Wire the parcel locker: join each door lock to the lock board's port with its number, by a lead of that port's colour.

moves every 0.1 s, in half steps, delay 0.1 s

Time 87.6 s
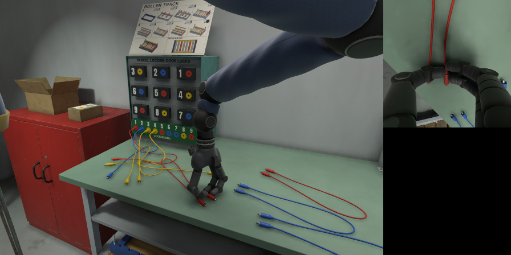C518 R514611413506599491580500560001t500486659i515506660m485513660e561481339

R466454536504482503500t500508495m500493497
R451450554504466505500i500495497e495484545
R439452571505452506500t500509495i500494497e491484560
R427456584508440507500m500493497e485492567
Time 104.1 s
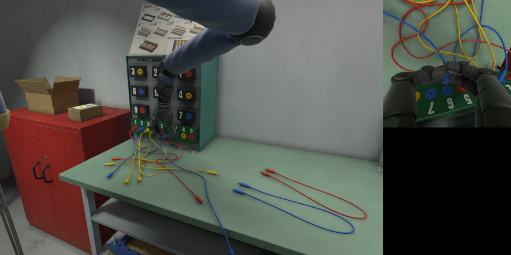C518 R465596505489596526415478548001t500486658i515504660m485514661e534475401

hold
hold
hold
hold
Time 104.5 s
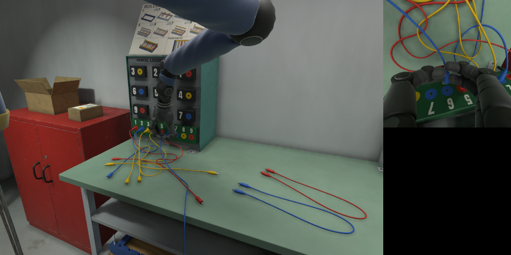C518 R465596505490596526415478548001t500486658i515504660m485514661e534475401

hold
R502496504
R505496511
R506498517
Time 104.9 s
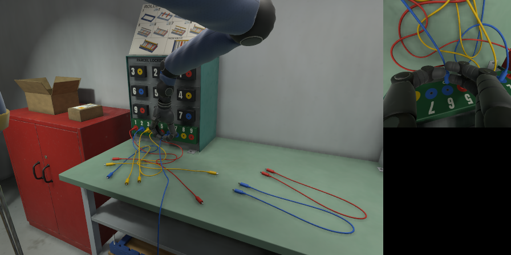C518 R465596506490596526415478548001t500486658i515504660m485514661e534475401

R507498519e492500511
R506498517e494496510
R504496514
R503494512
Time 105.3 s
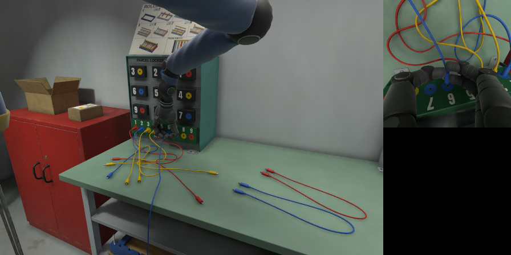C518 R467596510490596526415478548001t500486658i515504660m485514661e533474403

R502492513
R503492516m500490495
R507492519t500510494i500492495m500489494
R507492519t500512493m500488494
